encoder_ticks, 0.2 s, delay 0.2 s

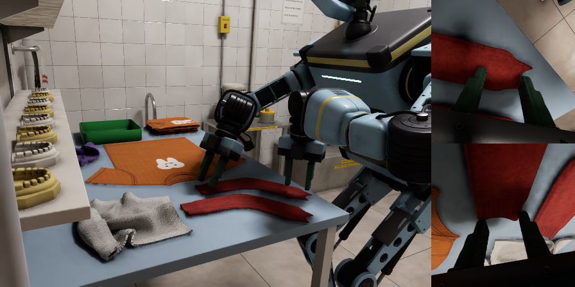R joints 91 10 -68 91 38 -83 45, 587 35 793, 46 21 -86, -41 91 0, 38. L joints 105 36 -85 131 -105 95 -45, 363 119 795, 1 1 -100, -67 75 0, 42. Torso joints 336. Base. Camera 828 797 1129, -31 -91 -28, -95 32 3
3088,2167,1278,3089,2476,1102,2561,38,3240,2461,1075,3535,858,3130,1535,42,336,0,0,2048

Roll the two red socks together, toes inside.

3074,2165,1270,3076,2462,1122,2559,38,3222,2460,1060,3525,830,3117,1528,42,336,0,0,2048
